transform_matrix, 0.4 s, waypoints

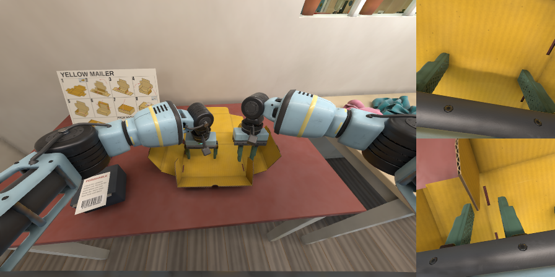R 526 -144 54, -25 1 -97, 0 100 1, 36. L 566 28 15, 1 0 -100, -2 100 0, 100. Base. Head 0 46. Camera 206 0 492, 70 0 -72, 0 -100 0
right matrix: -0.969 0.000 -0.248 0.526 -0.002 1.000 0.009 -0.144 0.248 0.009 -0.969 0.054; gripper: 0.036
left matrix: -1.000 -0.020 0.010 0.566 -0.020 1.000 0.003 0.028 -0.010 0.003 -1.000 0.015; gripper: 0.100
base: 0.000 0.000 0.000
head: 0.002 0.803

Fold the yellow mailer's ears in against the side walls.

right matrix: -0.997 0.003 -0.083 0.582 0.002 1.000 0.009 -0.145 0.083 0.009 -0.997 0.062; gripper: 0.042
left matrix: -1.000 -0.012 -0.002 0.563 -0.012 0.999 0.045 0.031 0.001 0.045 -0.999 0.001
head: -0.001 0.803
